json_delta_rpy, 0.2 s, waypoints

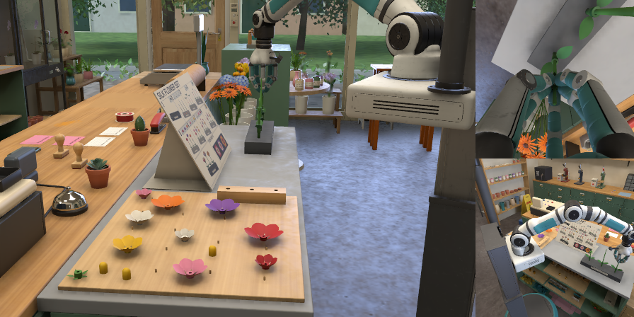R 666 -334 179, 0 0 -100, 99 14 0, 9, tips 0 -13 147, 12 -4 147, 7 10 147, -8 10 147, -12 -4 147. Base. Camera -220 1408 484, 47 -83 -29, -87 -50 1

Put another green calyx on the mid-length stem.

{"arm": {"position": {"x": 0.0, "y": -0.4, "z": -0.1}, "grip": 0.00, "thumb": {"thumb_x": 0.0, "thumb_y": 2.0, "thumb_z": -1.0}, "index": {"index_x": -2.0, "index_y": 1.0, "index_z": -1.0}, "middle": {"middle_x": -1.0, "middle_y": -2.0, "middle_z": -1.0}, "ring": {"ring_x": 1.0, "ring_y": -2.0, "ring_z": -1.0}, "little": {"little_x": 2.0, "little_y": 1.0, "little_z": -1.0}}, "base": {"forward": -0.1, "left": 0.0, "turn_left": 0.0}}
